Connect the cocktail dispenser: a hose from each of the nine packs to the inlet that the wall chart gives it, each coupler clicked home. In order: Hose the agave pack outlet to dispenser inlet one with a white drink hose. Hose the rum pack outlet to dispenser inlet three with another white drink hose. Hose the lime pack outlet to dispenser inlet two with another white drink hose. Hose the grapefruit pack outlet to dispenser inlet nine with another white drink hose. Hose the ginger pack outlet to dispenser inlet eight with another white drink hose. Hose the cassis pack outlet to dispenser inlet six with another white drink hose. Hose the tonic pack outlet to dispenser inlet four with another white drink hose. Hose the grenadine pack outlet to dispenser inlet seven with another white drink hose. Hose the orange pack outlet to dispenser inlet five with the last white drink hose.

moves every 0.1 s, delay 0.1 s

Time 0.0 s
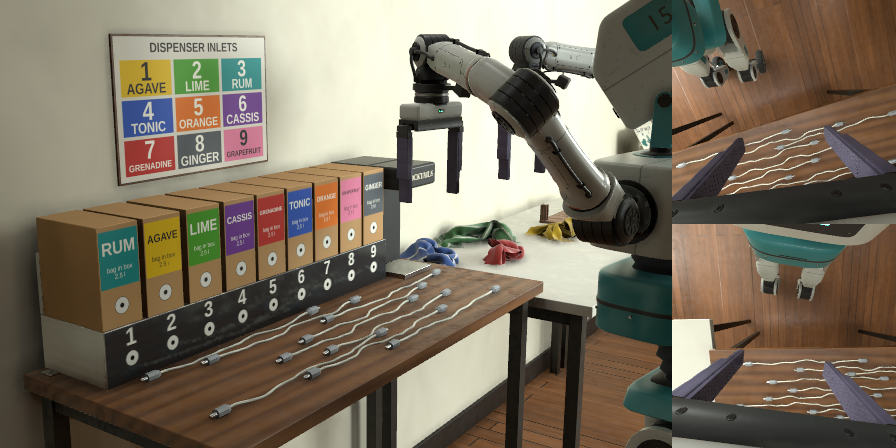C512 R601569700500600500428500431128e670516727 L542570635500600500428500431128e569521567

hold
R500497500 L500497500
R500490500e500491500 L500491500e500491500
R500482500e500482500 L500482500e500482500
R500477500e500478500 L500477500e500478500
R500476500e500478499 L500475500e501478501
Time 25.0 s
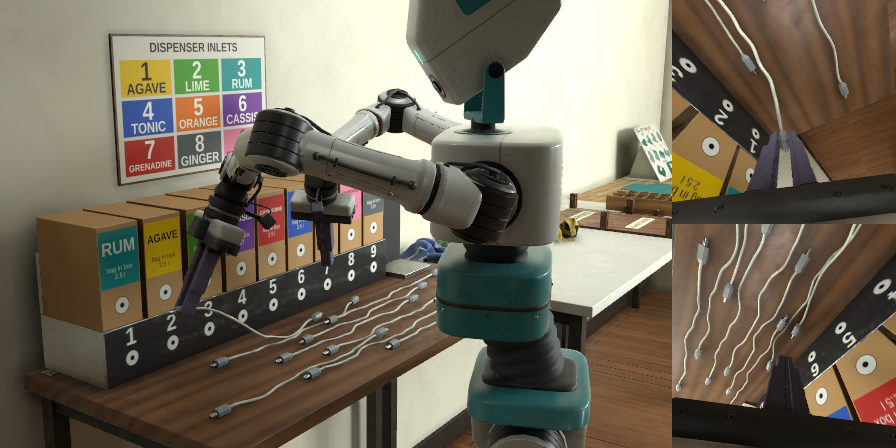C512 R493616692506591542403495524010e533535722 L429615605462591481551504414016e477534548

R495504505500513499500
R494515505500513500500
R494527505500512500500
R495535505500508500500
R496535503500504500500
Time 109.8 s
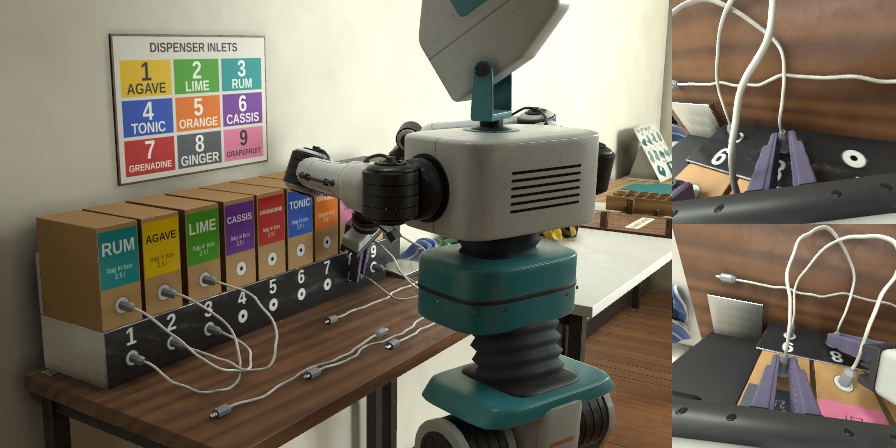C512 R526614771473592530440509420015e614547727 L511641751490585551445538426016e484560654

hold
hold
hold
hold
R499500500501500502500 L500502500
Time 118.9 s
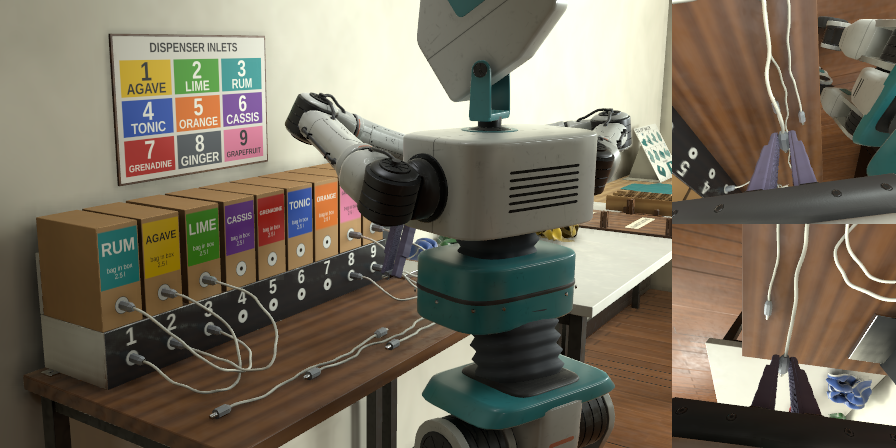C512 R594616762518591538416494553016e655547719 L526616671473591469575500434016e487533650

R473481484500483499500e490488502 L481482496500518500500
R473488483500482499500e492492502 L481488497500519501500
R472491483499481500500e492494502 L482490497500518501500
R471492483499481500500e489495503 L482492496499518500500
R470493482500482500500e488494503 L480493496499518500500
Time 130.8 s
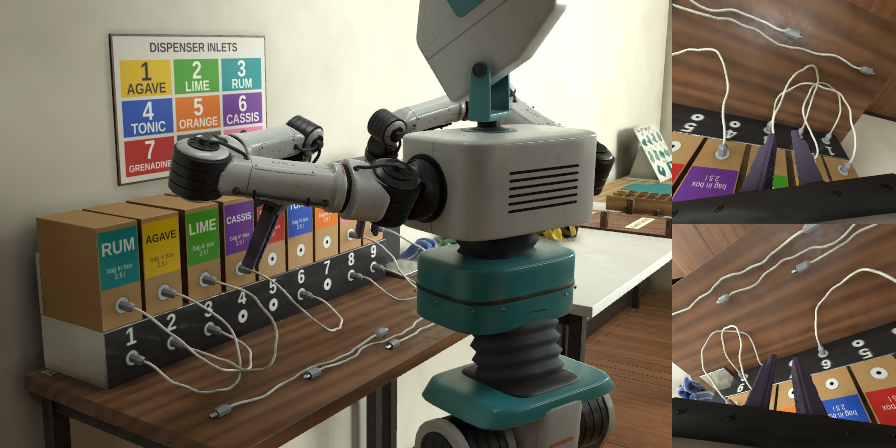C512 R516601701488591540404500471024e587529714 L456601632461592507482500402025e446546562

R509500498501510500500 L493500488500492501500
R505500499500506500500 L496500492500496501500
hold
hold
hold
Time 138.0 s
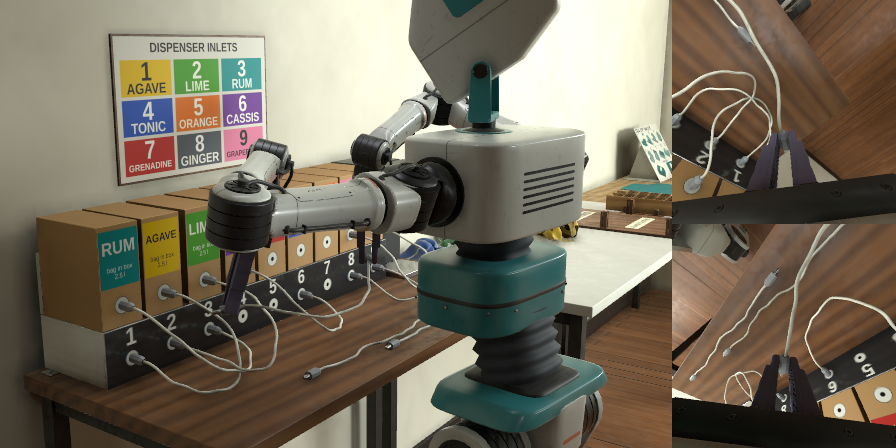C512 R515610676499591542400500500015e556530707 L452610592473596490528497404016e465556525

R491488512500484500500 L502487527507517500500
R490490513500483500500 L502490528508517501500
R490492514500483500500 L502492530509516502500
R490494514501484501500 L502494532508516502500
R489495515501484501500 L502495533508517502500e498496504
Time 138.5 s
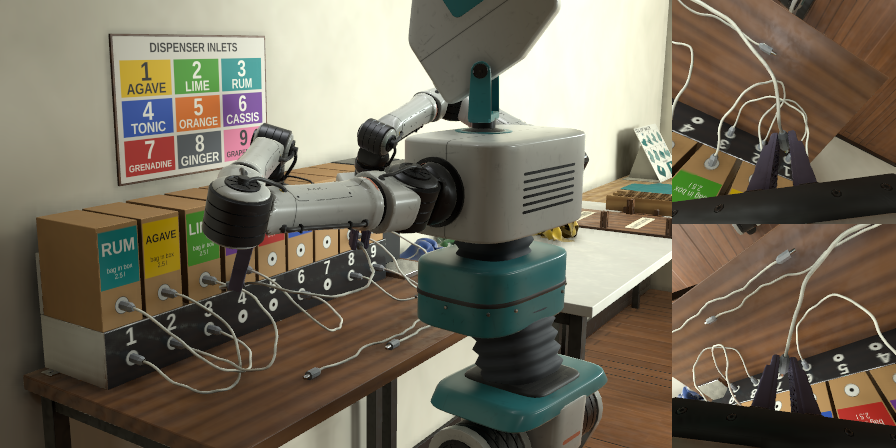C512 R510604684487591540405500468015e564528713 L453604607472595512496512401016e464554526

R488497516500483500500 L502497535509516503500e498496502
R488499516500483500500 L502499536510516504500e498497505
R487500516500483500500 L503500538510516505500e496499507
R487501517500483500500 L503501540510515505500e495496509
R485503518500483500500 L504503544509516503500e491495515
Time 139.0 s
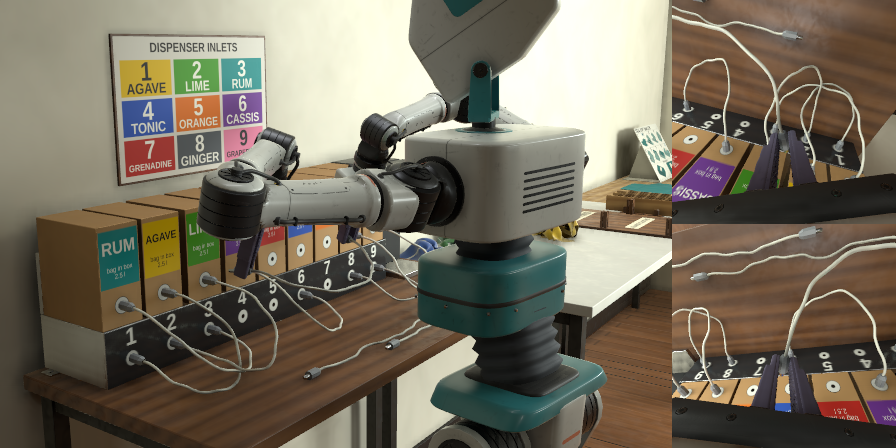C512 R503603692474591534420500439015e572530721 L454603628474589536465526410016e461552529

R483506518500483500500 L505506547507516501500
R483509516500486500500 L506517546505513499500
R485511513500490501500 L506529543503510499500
R488512510500494501500 L506539535502507499500
R490512508500497500500 L505545528
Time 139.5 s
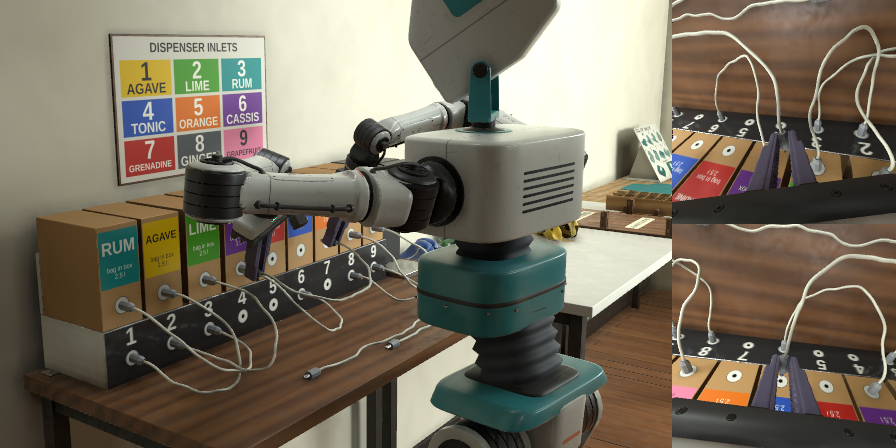C512 R495607701467591526438500421015e578536726 L458613652484585549444533424016e454550543

R491512506 L504548523e490511531
R491511506e495505499 L502549520e491513530
R489510508 L497542520e493514527
R486507509 L494532518500500500500
R488505509 L492520513
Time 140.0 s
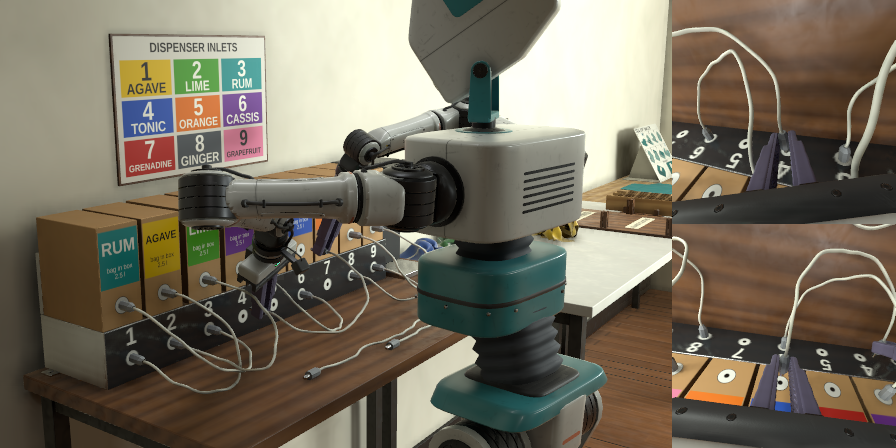C512 R489614705467591525439500421015e576540726 L458637664485585550443534425016e449556560

R491501507501499501500 L492509509
R496500503 L494503504
R499500501
hold
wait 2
L499500501
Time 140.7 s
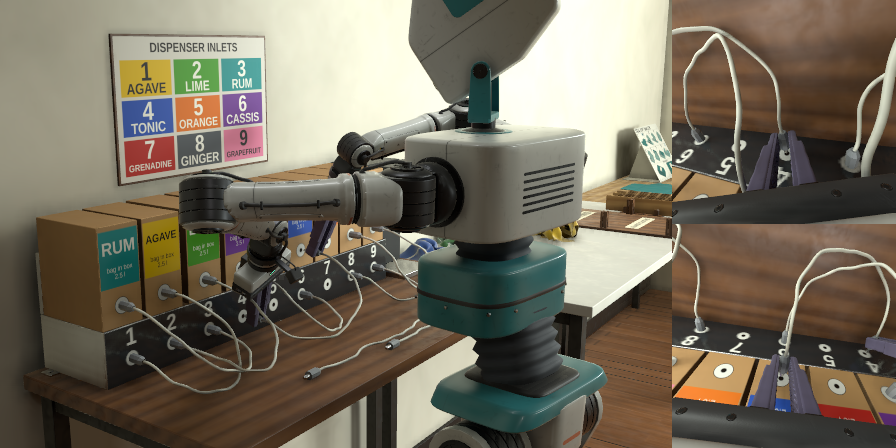C512 R486614708466590526440500420015e574541726 L455640668485585550443534425016e448559565

L498501502
L497501503
L497500503
L496499503500500499500
L495499503
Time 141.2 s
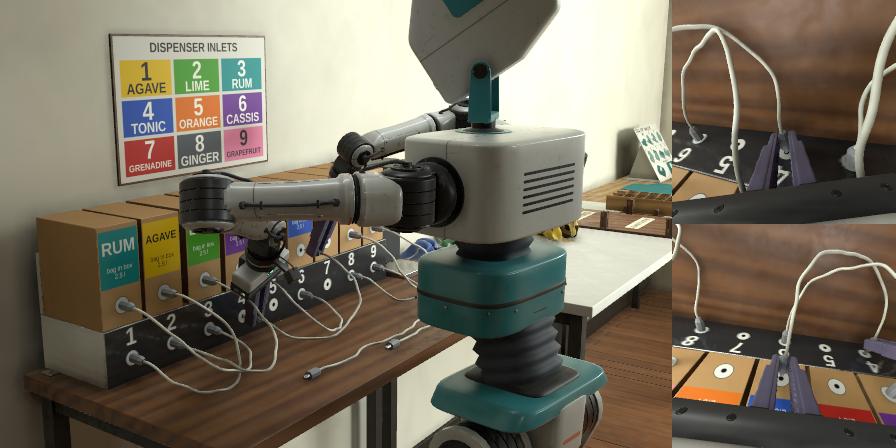C512 R486614708466590526440500420015e574541726 L454641669485585550443534425016e448559566

L495500503
L494499504
L494499504
L492499505
L491499506
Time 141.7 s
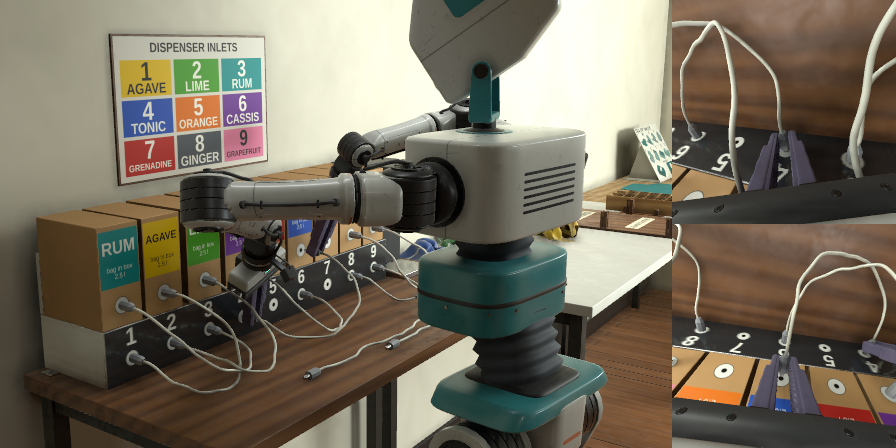C512 R486614707466590526440500420015e574541725 L453641670486586550444534425016e448559567

L492499506
L490499507
L489499508
L487499509
L486499510
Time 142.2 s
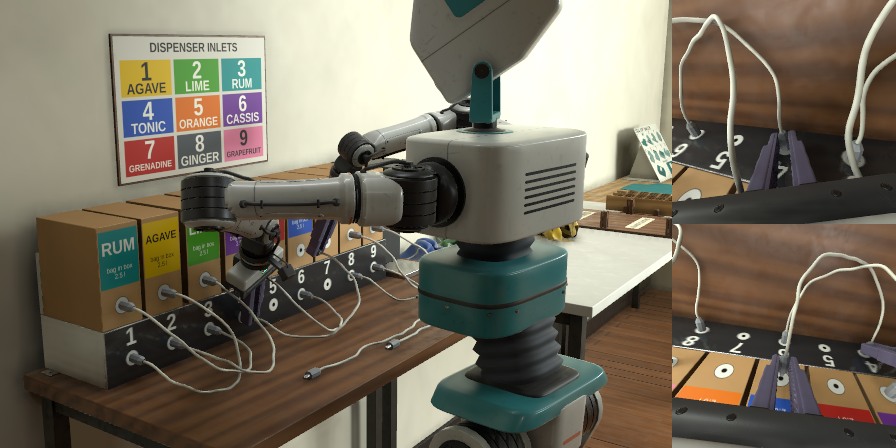C512 R486614707466590526440500420015e574541725 L452641670486586549444534425016e448558568

L499501501500500500500
L499500501501500501500
hold
L498500501500501500500
hold
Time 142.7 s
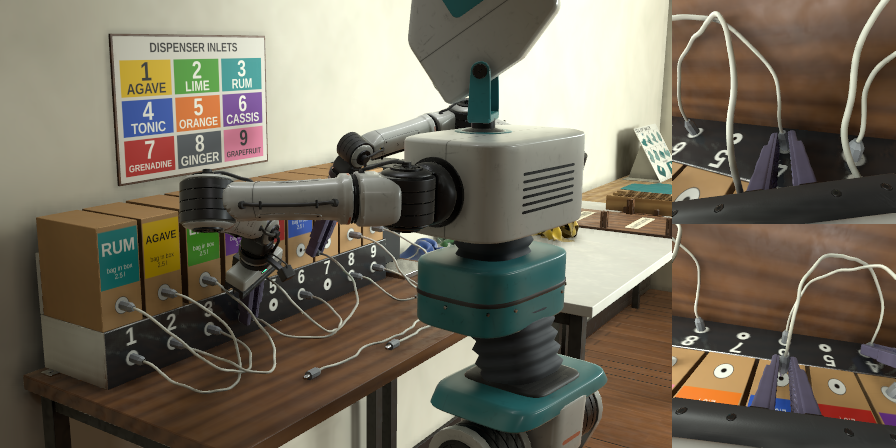C512 R486614708466590526440500420015e574541726 L451641671485586550444534424016e448559568

hold
hold
R498500501 L498499501501501501500
R496501502
R495501503
R495500503
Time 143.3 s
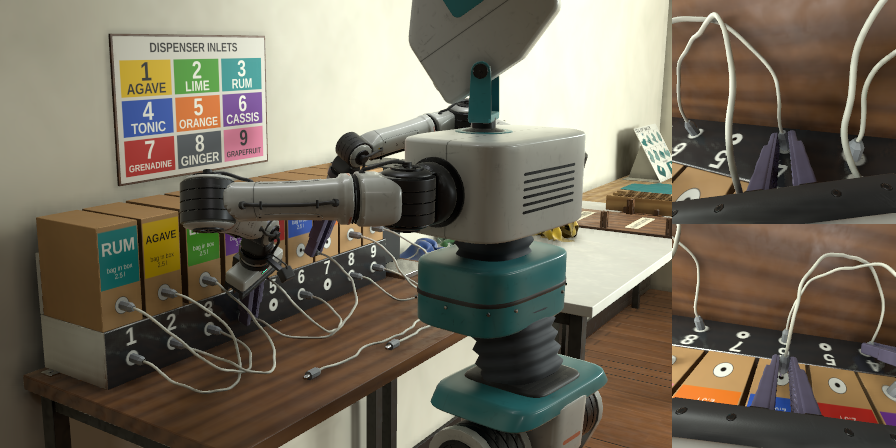C512 R485614708466590526440500420015e574541725 L451641671485585550443534425016e448559567

R495500503
R496500503
R496500503
R495499504500500500500
R494499504
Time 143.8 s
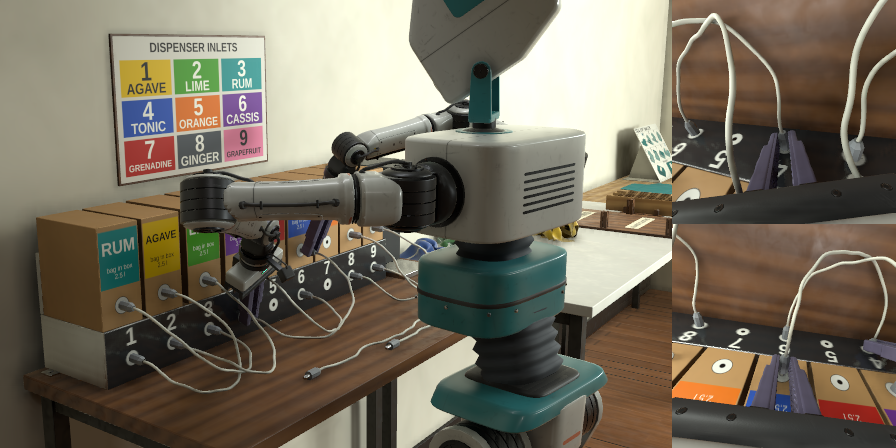C512 R483614710466591525440500420015e572542725 L451641671485585550443534425016e448559567

R493499505
R492499505
R492499506
R490499507
R489500508
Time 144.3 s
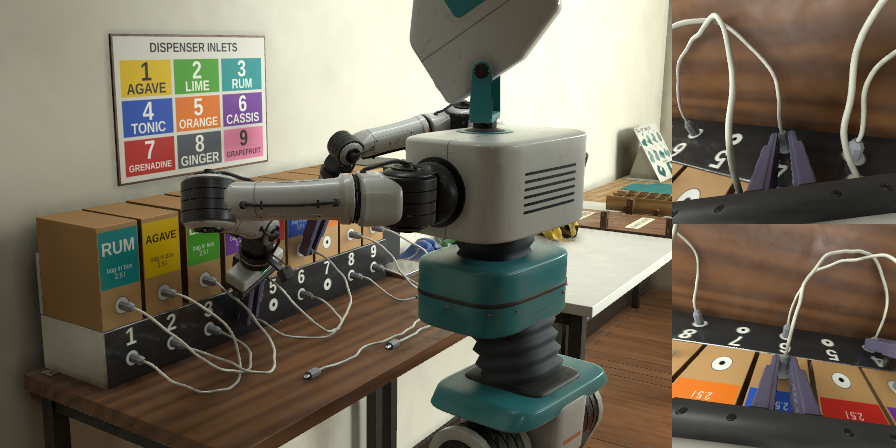C512 R482614711468591525440500420015e571542724 L451641671485585550443534425016e448559568

R488500508
R489499508501500502500
R487499509
R486499510
R498501501500500500500 L499501501500500500500
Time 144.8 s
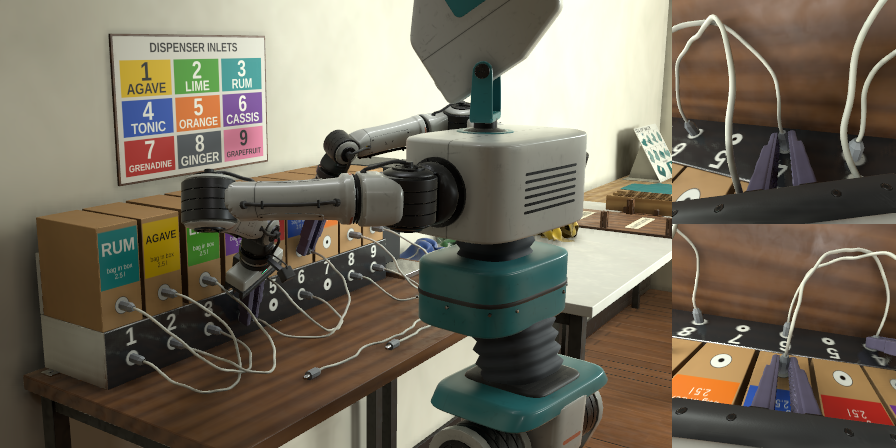C512 R480614711469592524440501420015e570543723 L451641671485585550443534425016e448559568

hold
hold
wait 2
R498501501
R499501500 L499501500
R501501499 L502501498
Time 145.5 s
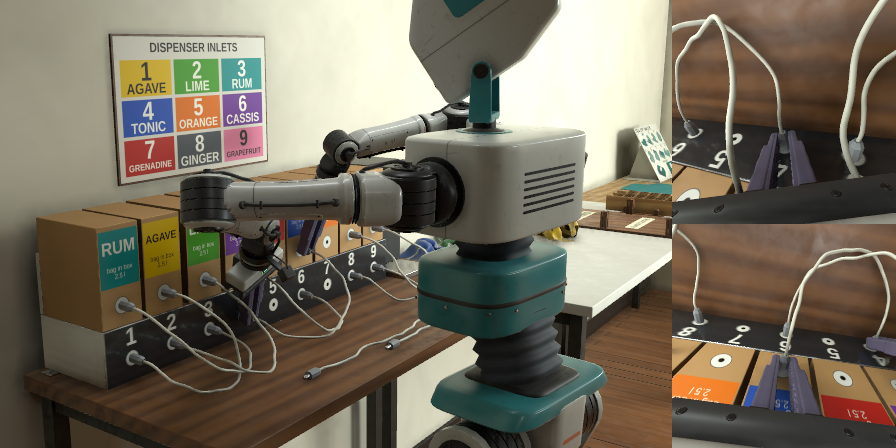C512 R480614711469592524440501420015e570543723 L451641671485585550444534425016e448559568

R502501498 L503501497
hold
hold
R501499499500500500500 L500499500500500500500
hold
hold
R501499499
R501499499500500500514 L501499499500500500514
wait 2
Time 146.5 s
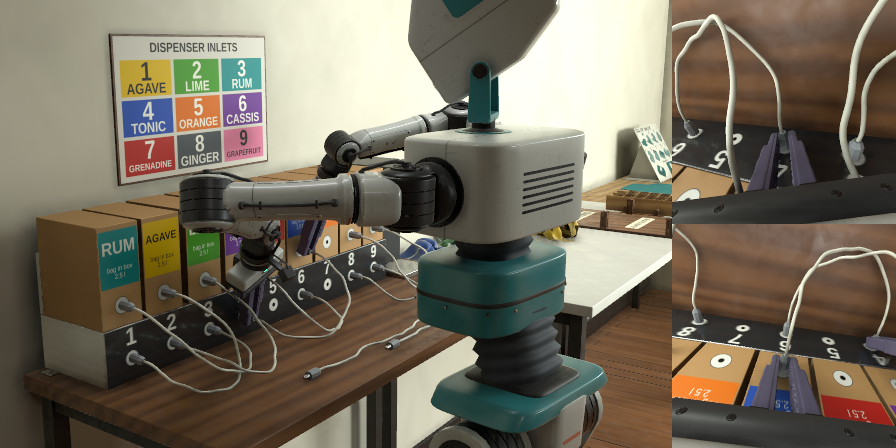C512 R480614711468592525440501420015e570543724 L451641671484585550444533424016e448559568

hold
hold
hold
R500500500 L501500499
R503498498 L504492493
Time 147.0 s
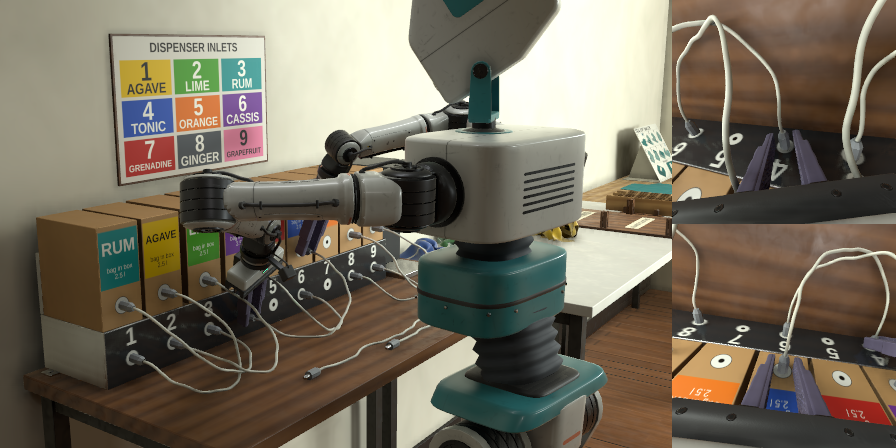C512 R481614711468592525440501420029e571542724 L452640671484585550444534424029e448559567

R506494496 L507481485
R507489495 L508468479
R508486495500501499500 L508460475500499499500
R510485495499502499500 L508457473499498499500
R512485495499503500500 L508457471499498500500
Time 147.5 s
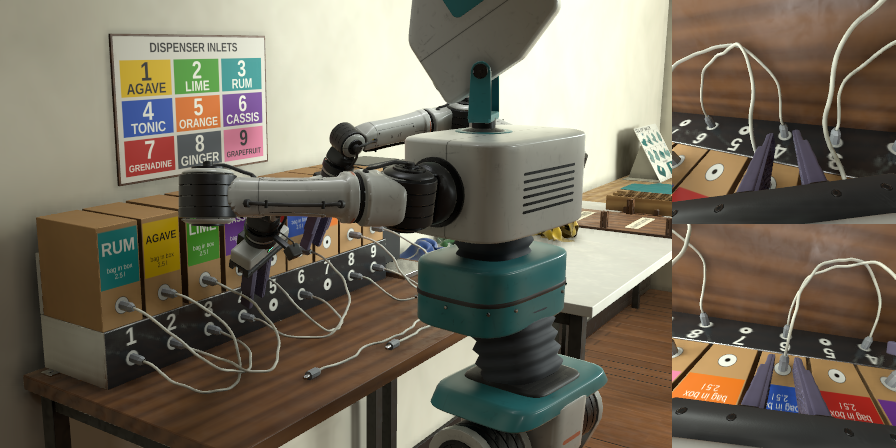C512 R484609709469592525439501421029e572540724 L455625661484585550445534424030e449554556

R515486496500504500500 L508457471499496501500
R519487495500506500500 L507459470498493500500
R526488497500510500500 L505465470497490500500e509488483
R531491499500513500500 L504474472496486501500
R533495501500515500500 L504486478496483501500
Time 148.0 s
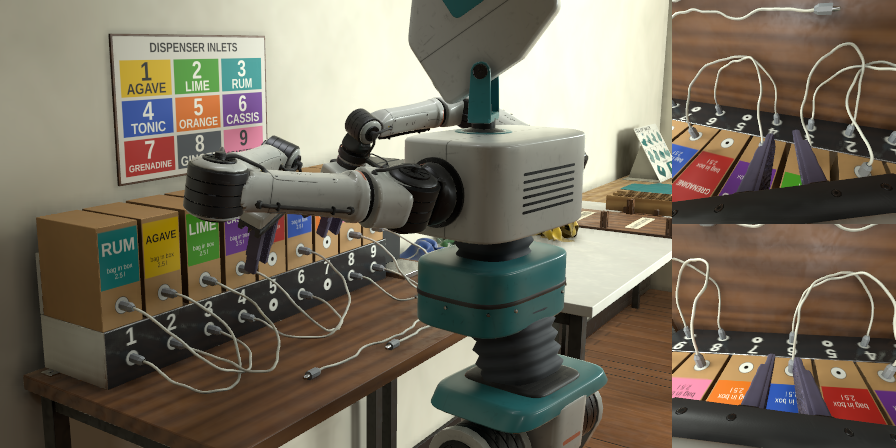C512 R495602706472592528429500429029e578535726 L459604644477586545454531417030e455549542

R533499501500517499500 L503497484496483501500
R531501502500517499500 L504501486494483500500
R530502503500517499500 L507501486493483499500
R529502503500517499500 L510501487493483499500
R528501502500516500500 L511502487493483500500
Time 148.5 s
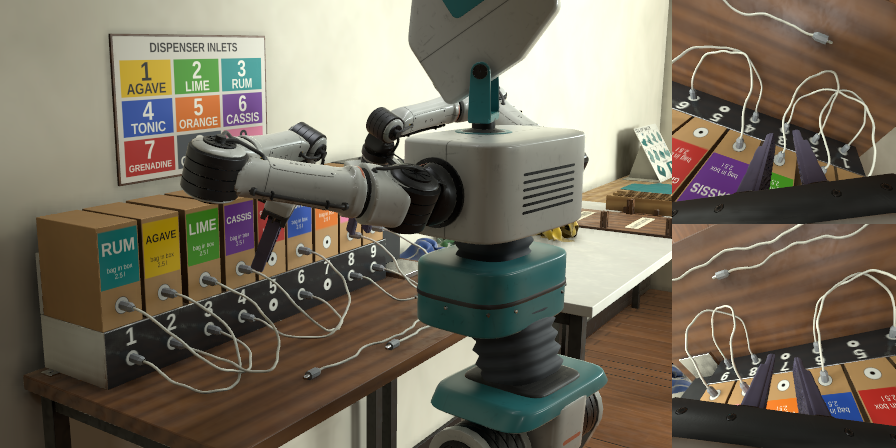C512 R513602707482592536411500455029e585532727 L462602635464589527484522404030e453543548

R527501503500516500500 L512502487493483500500
R527502503500516499495e507494500 L513501487494483500495e499483528
R526502503500516499500 L514501487496482501500
R527502503501517500500 L514502486496482501500
R527502503501517500500 L515502487497483500500
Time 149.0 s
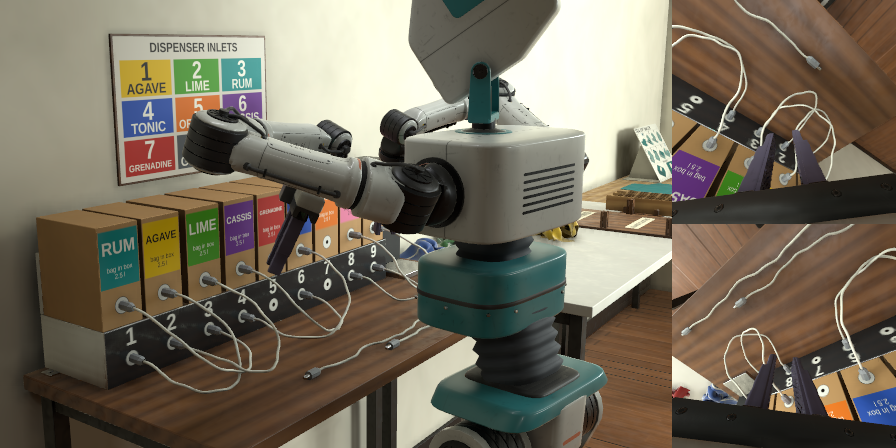C512 R527602709494591540401500484024e589530728 L469603628458591505516512402024e452535564

R527502503500517500500 L516502487498482500500
R527501502500517499500 L516502487499482500500
R527501502500517499500 L516502487499482500500e503491517
R526501502500517500500 L516502487498482499500e506486515
R526502501500517500500 L516501488497482498500e507484513
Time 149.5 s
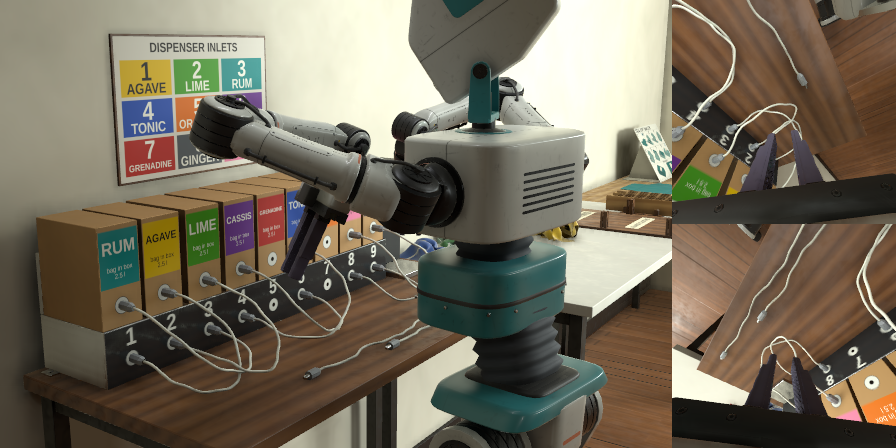C512 R542603710507591541401500517024e595529729 L477604621459590488548510413025e453530575

R526502501500517499500 L516501489497482497500e506489511
R525503500500517499500 L515504489497483497500
R524513499500516500500 L515513490497484497500
R521525499500514500500 L514525491497485497500
R515538499500511499500 L510538495499489498500
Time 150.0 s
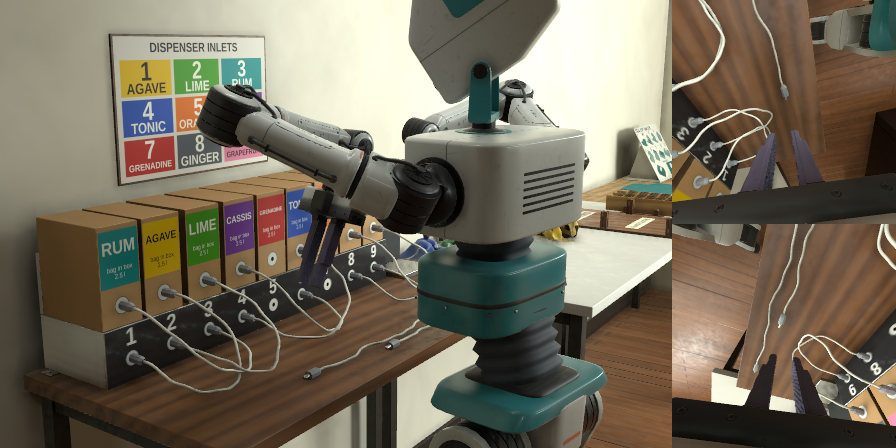C512 R556608710519591537412500547024e601531731 L486608615470591471574502432025e455526582

R509547499500507499500e490520505 L505548497500493498500
R504549499500503500500 L502550498
R502544499 L502544499500499500500
R501532499 L502531500
R500519500 L500519501
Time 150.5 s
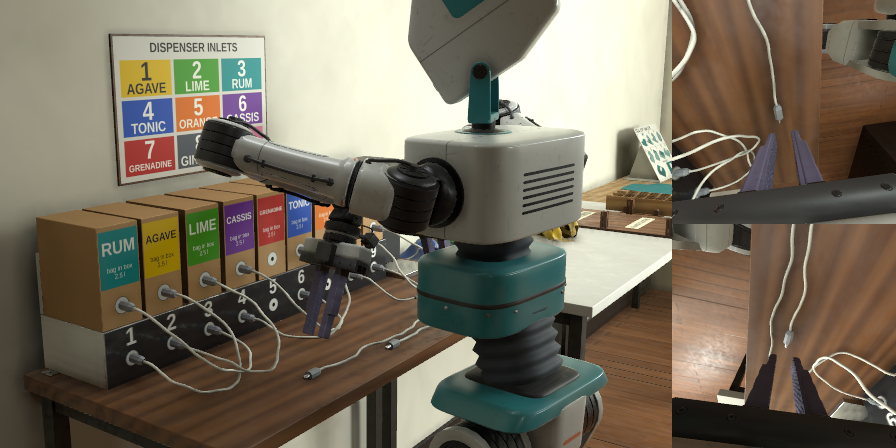C512 R560632710523591535416501555024e596542734 L488632613474591466580500440025e452540591

R500508500 L500509500501500499500
hold
R500500500
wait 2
R500501500 L500501500
R499506501500502500500 L499506501
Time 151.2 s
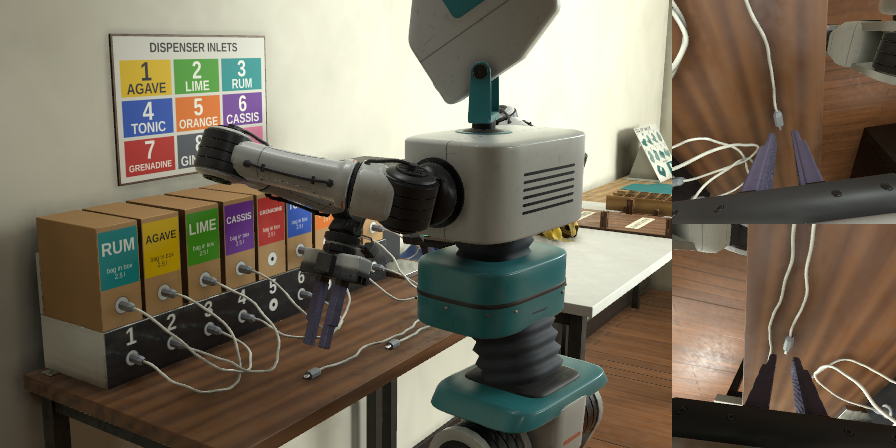C512 R560635710523591535416500555024e595545734 L488635613475591467580500440025e452543592

R499513502500503500500 L497513502
R499520503501503500500 L496519502499500501500
R499524502501502500500 L497522502
R499523502500501500500 L498522501
R499519501500501500500 L499520501
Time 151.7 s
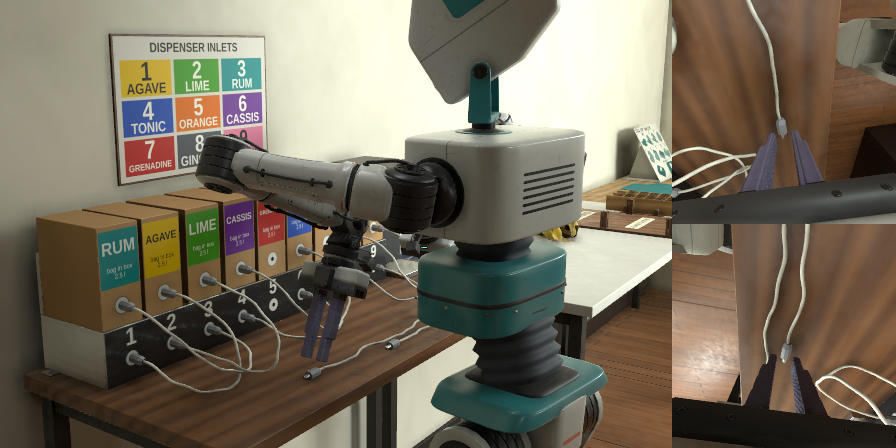C512 R560643711525590535419500558024e593550734 L487643614474590466580500440025e452548595

R500513501 L499514501
R500508500500500500475 L500508501501500500475
R499504500 L500504500
R500502500 L500502499
L498501500500500500500
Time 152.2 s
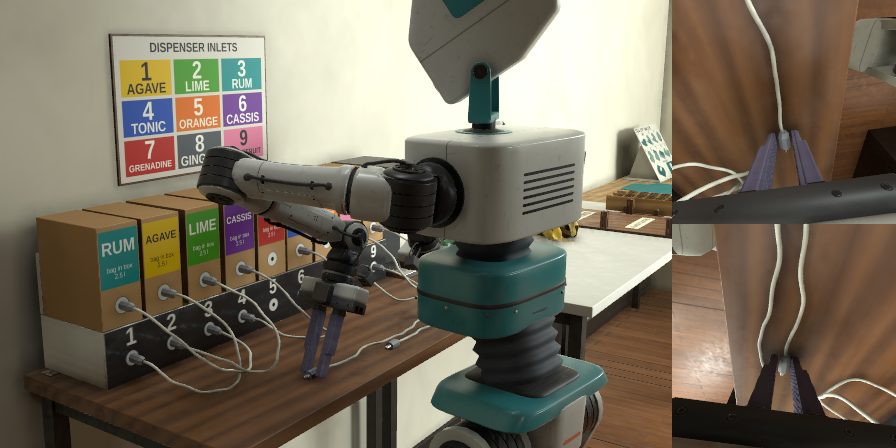C512 R559650711525590535419500559016e591555734 L487650614475591466580500440017e452553597

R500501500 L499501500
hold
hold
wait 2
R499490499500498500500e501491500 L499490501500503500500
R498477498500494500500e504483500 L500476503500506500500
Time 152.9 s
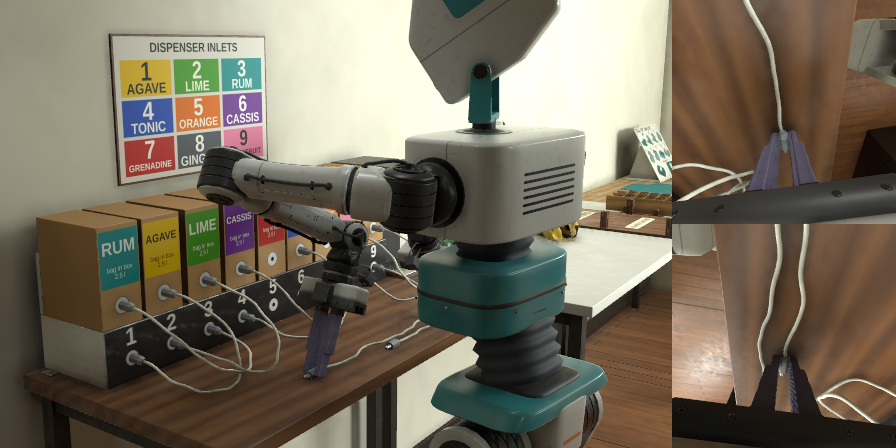C512 R559650711525590535419500559015e591555734 L487650614475591466580500440016e451553596

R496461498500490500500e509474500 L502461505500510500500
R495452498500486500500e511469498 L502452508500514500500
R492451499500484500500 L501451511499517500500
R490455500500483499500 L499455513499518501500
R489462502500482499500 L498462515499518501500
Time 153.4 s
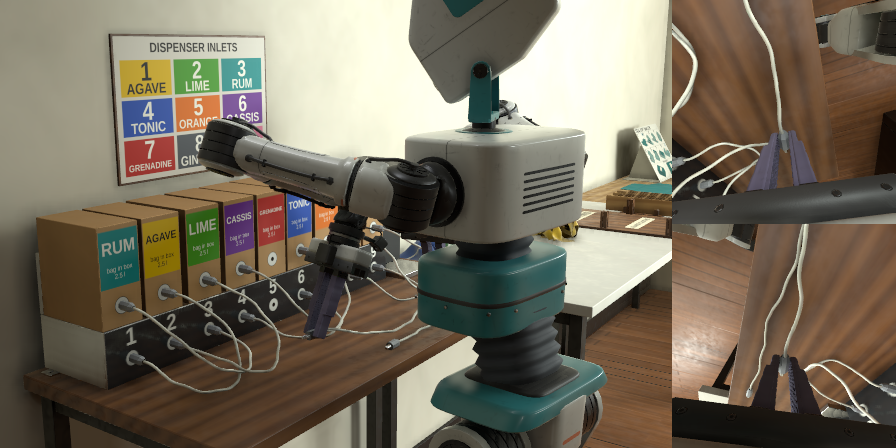C512 R557629710516591539408499540015e596541733 L487629618468591473565500424016e453539594

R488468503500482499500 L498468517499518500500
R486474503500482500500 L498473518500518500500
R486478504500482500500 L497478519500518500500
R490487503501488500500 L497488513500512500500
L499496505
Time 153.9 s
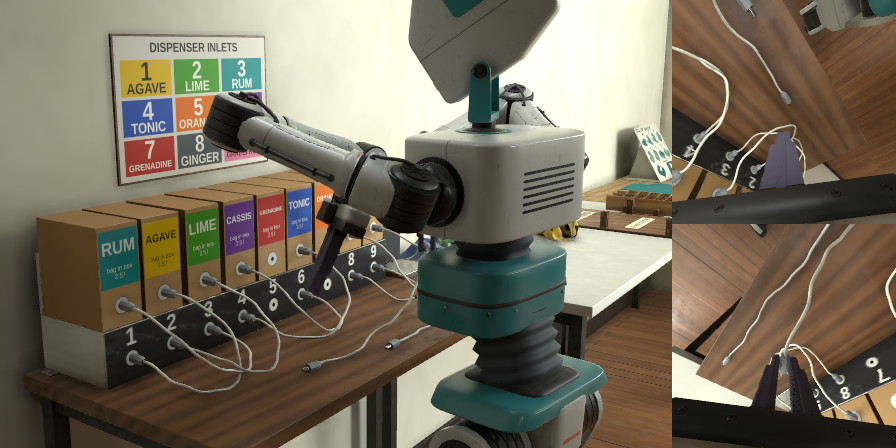C512 R550612711503591542400500507015e602533732 L486612627460591485535500406000e456529593

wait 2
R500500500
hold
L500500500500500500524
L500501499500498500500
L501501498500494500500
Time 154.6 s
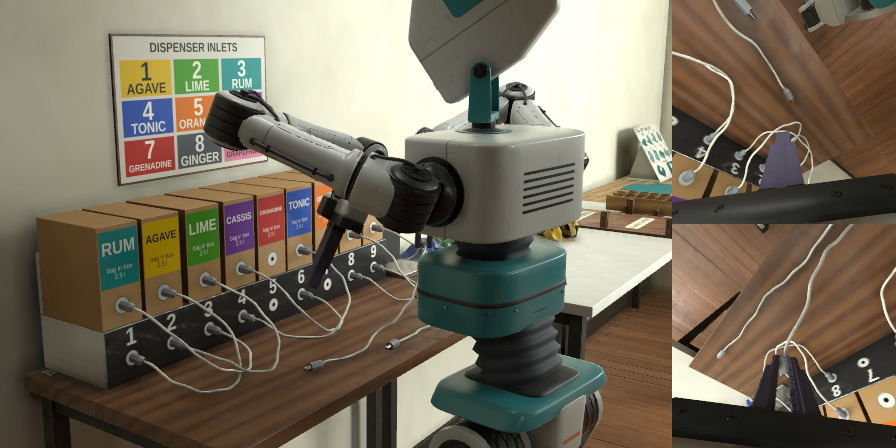C512 R549611712501590543400500503015e602532732 L486611628460591487532500405000e456529593

L502502496500489500500
L502503494500486500500
L502505494500484500500
L502508494500484500500
L502519494500485500500
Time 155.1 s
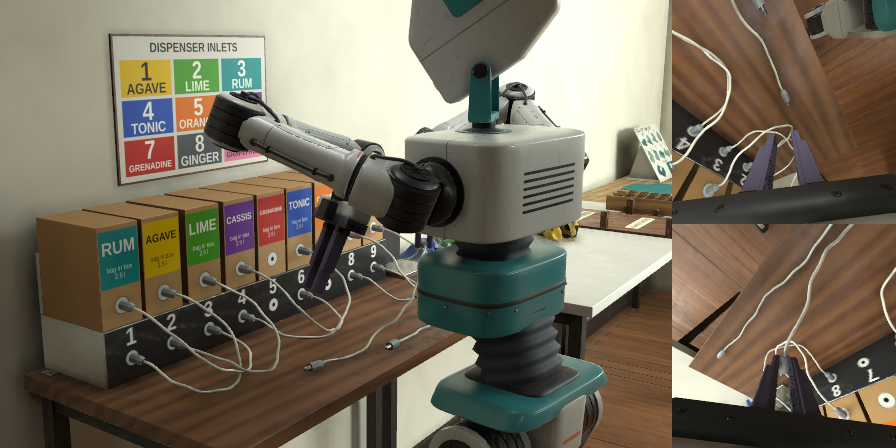C512 R549611712501590543400500503015e602532732 L487612626463591479551500414024e456530594

L502532495500487500500
L502539496500490500500
L501540498500494499500e498520511
L500531499e500516509
L500520500
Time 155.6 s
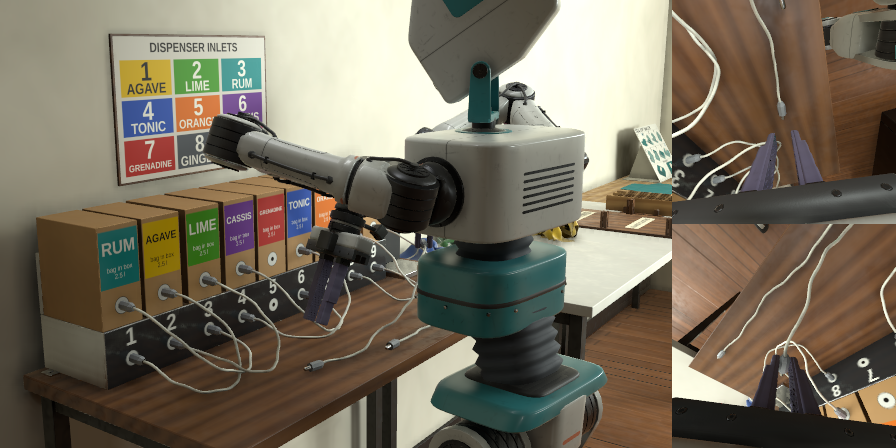C512 R549611712501590543400500503015e602532732 L488629624469590471568500427024e455540599

L500510500501500500500
hold
hold
L500507500
L500514500
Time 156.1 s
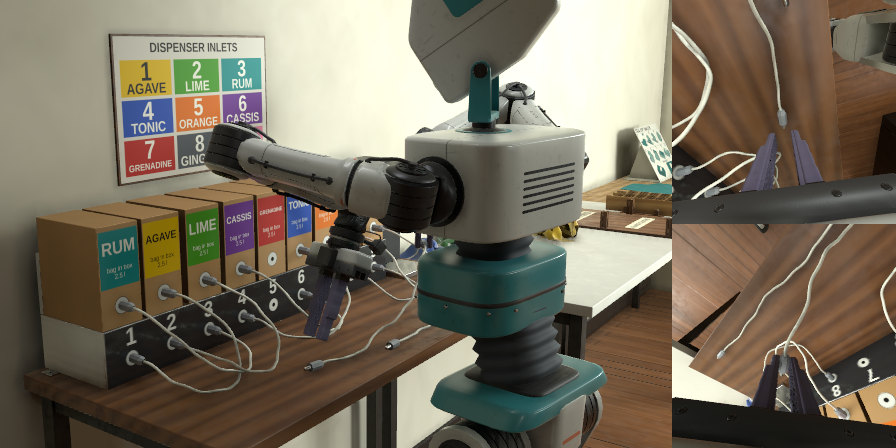C512 R549611712501590543400500503015e602532732 L487635624469591471569500427024e454543600

L500520500500499500500
L500523500
L500523500
L500520500
L500514500500499500500
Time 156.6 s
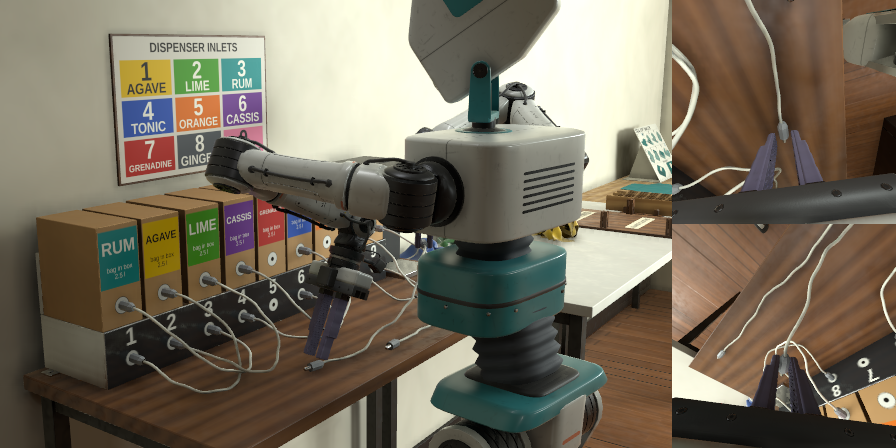C512 R549611712501590543400500503015e602532732 L487645624470591471569500428024e454550603

L500508500500499500476
L500504500
L500502500
hold
hold
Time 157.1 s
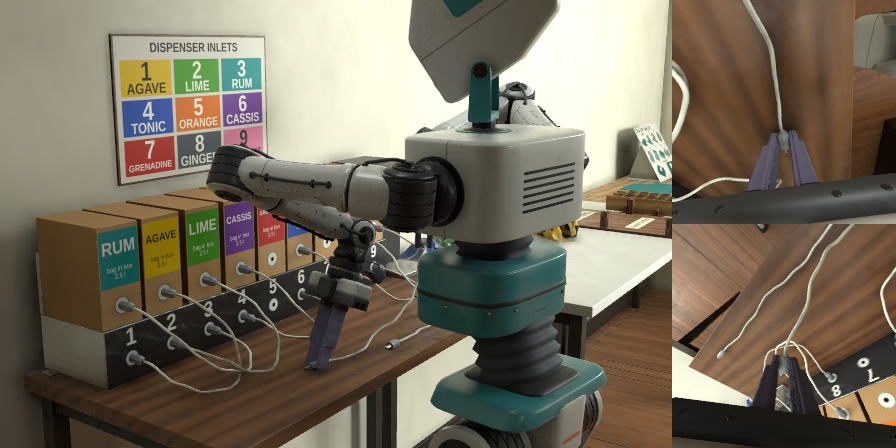C512 R549611712501590543400500503015e602532732 L487650624470591470570500429017e455553604

hold
hold
R499500499500497500500 L500490501500503500500
R499500498500494500500 L501476502500506500500
R497499498500491500500 L501461505500510500500
R495498499500488500500 L501452507500514500500e504465493
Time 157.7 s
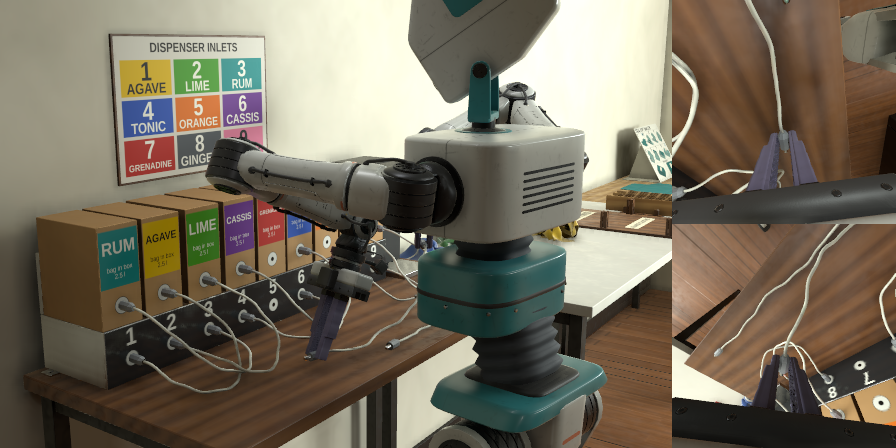C512 R548611711499590543400500497015e603532732 L488643624468591473565500424016e454550604

R493496499500487500500 L500450509500516500500
R492495500500487500500 L499453512499517501500
R490494501500487500500 L499459514499518501500
R489493503500487500500 L498466516499518500500
R488492504500488500500 L496472518499518500500
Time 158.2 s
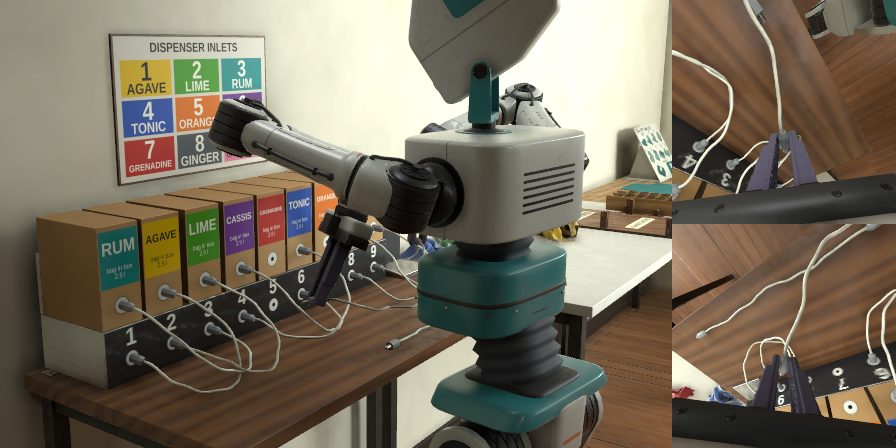C512 R544608711488590541404500472015e607533732 L488618631461591484538501407016e457533599

R487492504500488500500 L496477519500518500500
R485492505500488500500 L496481521500518500500
R484493505500489501500 L495483523500518500500
R484494506500489501500 L495486525500519500500e502493497
R483495506500489500500 L495489526501519500500
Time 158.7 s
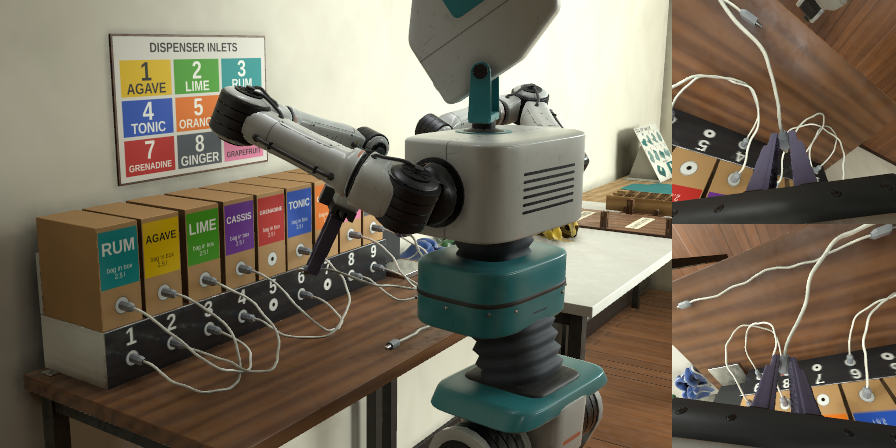C512 R536604714479590537412500452015e610533732 L485606642458591498504500400016e458528596

R481496506500489500500 L495492528501518501500
R479498506500489500500e497499500 L494495530500518500500
R478499507500489500500 L494497532500519500500
R477499507500488500500 L494499533501519500500
R476500506500488501500 L494501535501518500500
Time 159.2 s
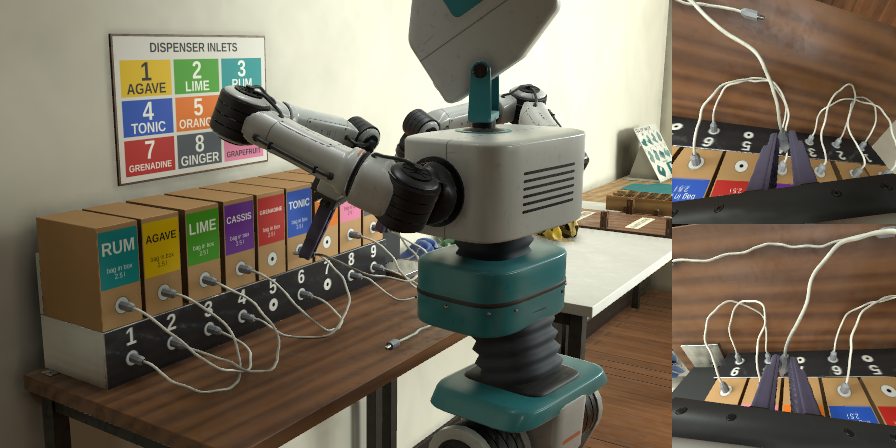C512 R525603718473591532425500434015e609534732 L482603659460591513469500405016e458527597

R475503506500489501500 L494503537500518500500
R473514505500490500500 L494508539500517500500
R472526505500491500500 L494512539501515500500
R478539505500494501500 L493514530501510500500
R485547506500497501500 L493514518501505500500
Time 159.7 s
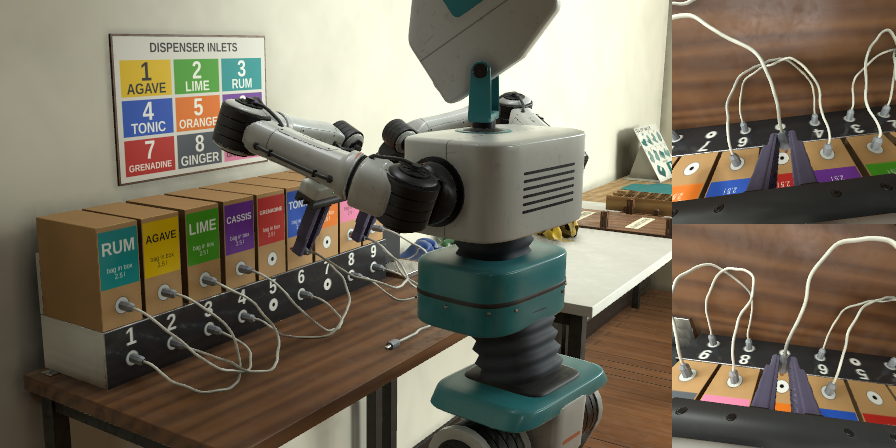C512 R510611721467591526439500421015e602538733 L479607679466591524442500419016e458533602

R490551506e486522502 L492513510
R491551506e486521501 L491512508
R489543508 L489510509
R487533509 L487507510
R489520509 L488504508
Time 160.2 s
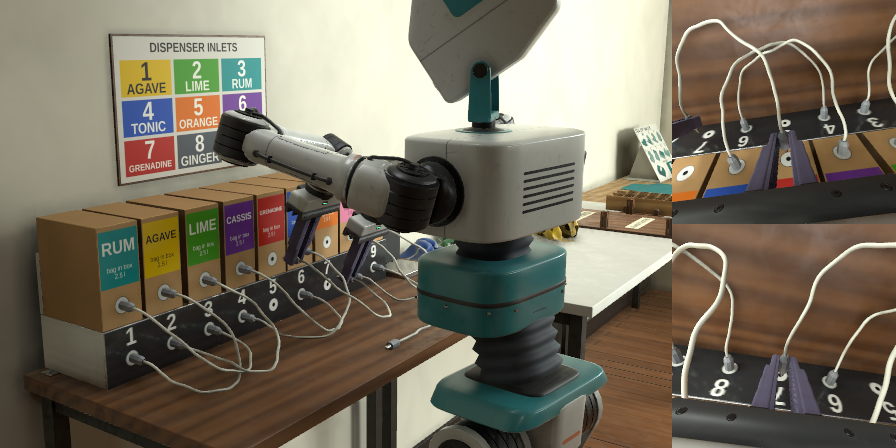C512 R504636725466591525440500420015e593550734 L474613685467591525440500420016e458538605

R491508507 L491502506
R495502504 L495501504
L498500501
hold
hold
hold
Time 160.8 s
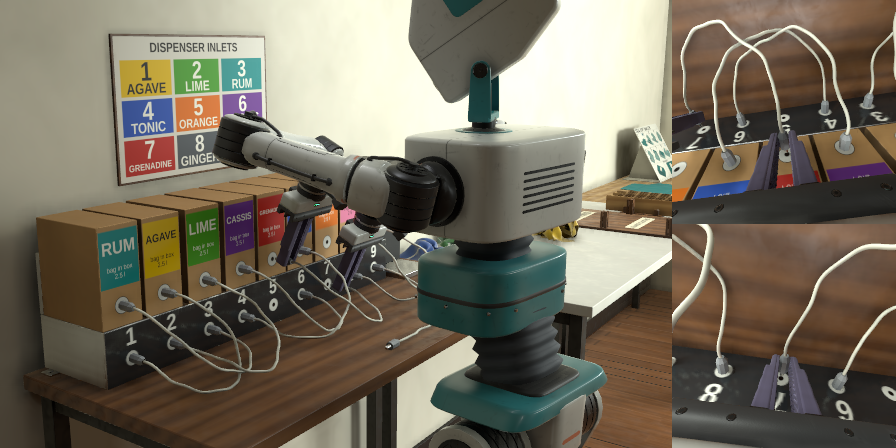C512 R501640727466591525440500420015e590553734 L470614687467591526440500420016e457539605

R499500500
R497500501
R496500502
R495500503
R495500504
R496500504
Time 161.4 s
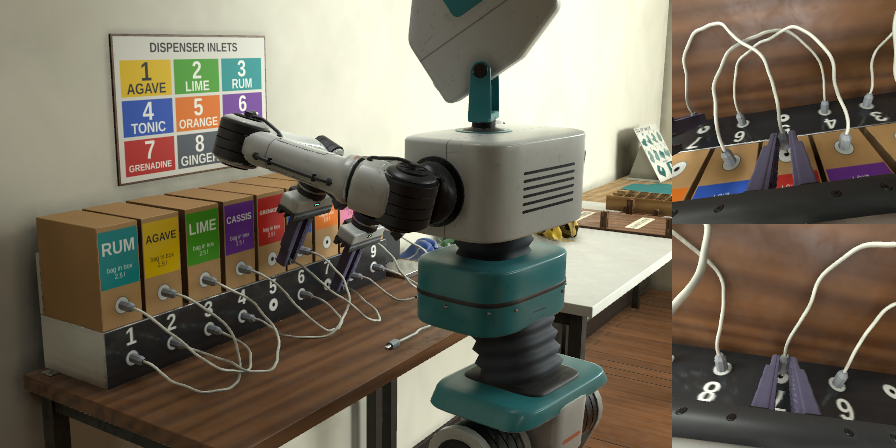C512 R499640728466591525440500420015e589554734 L470614687467591525440500420016e457539605

R496500503
R496499503
R494499503
R493499504
R492499505
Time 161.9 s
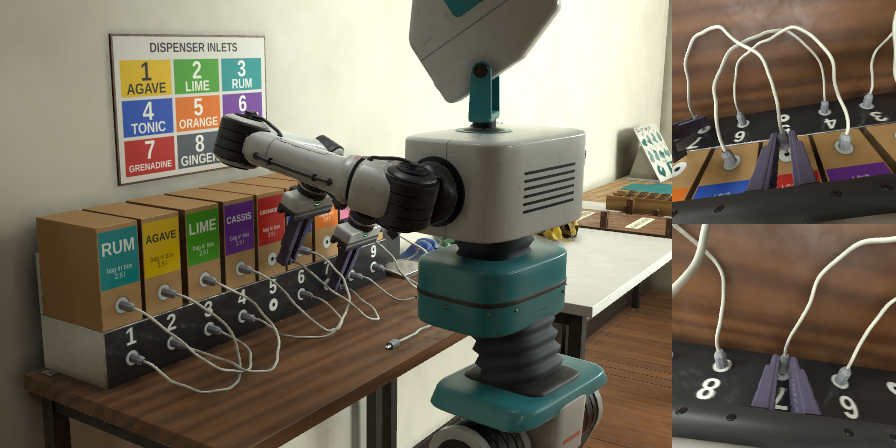C512 R498640730467591525440500420015e588554733 L471614687467591526440500420016e457539605

R493499505
R491499506
R490499507
R489499508 L499501501
R488499508
